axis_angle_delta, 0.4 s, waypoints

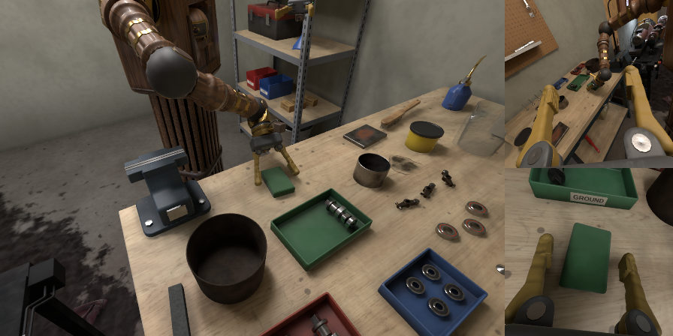R 481 -365 26, 45 -64 -62, -82 -57 0, 100. L 440 100 352, -8 -99 -7, -99 8 -10, 100. Camera 551 -871 494, -21 73 -65, 97 25 -2

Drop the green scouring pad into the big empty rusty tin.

right position: 0.3 -0.1 -0.2; rotation: -0.82 -0.50 0.28 0.6; gripper: 6.0
left position: -0.1 0.0 0.0; rotation: 0.41 -0.31 0.86 0.1
